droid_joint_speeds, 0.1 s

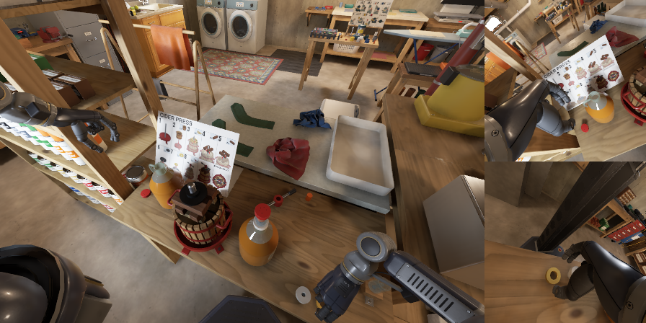R joints 90 59 -124 107 84 -85 -114, 200 -237 819, 0 0 -100, -77 64 0, 60, tips 15 9 124, 24 84 125, 7 84 125, -10 40 66, -22 39 60. L joints 83 85 -68 74 103 -78 -25, 480 470 1121, -2 -14 -99, -95 30 -3, 37, tips 15 -21 124, 24 -73 126, 6 -73 125, -10 -40 66, -21 -39 60. Torso joints 632. Base. Camera 111 10 1493, 67 8 -74, 12 -99 0

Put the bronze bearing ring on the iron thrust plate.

[-0.01, -0.13, -0.14, -0.27, -0.11, 0.14, -0.17, 0.42, 0.000, -0.018, 0.000, 0.000, 0.000, 0.000, 0.000, 0.000, 0.000, 0.000, 0.000, 0.000, 0.000, 0.000, 0.000, 0.00, 0.00, 0.00, 0.00, 0.00, 0.00, 0.00, 0.62, 0.000, 0.000, 0.000, 0.000, 0.000, 0.000, 0.000, 0.000, 0.000, 0.000, 0.000, 0.000, 0.000, 0.000, 0.000, 0.000, 0.000, 0.000, 0.00]
